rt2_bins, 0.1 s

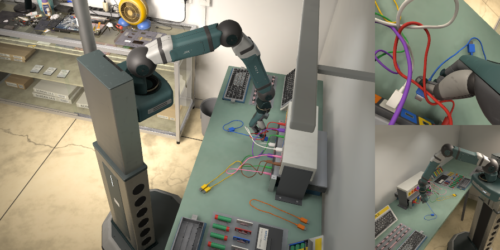R 509 -303 59, 27 -54 -80, -36 71 -60, 0, tips 52 45 116, 21 45 119, 5 40 64. Base. Camera -527 -981 1255, 46 56 -69, 77 -63 0

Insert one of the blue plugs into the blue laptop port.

0 129 126 129 128 128 127 255 128 128 128 128 128 128 128 128 128 128 128 128
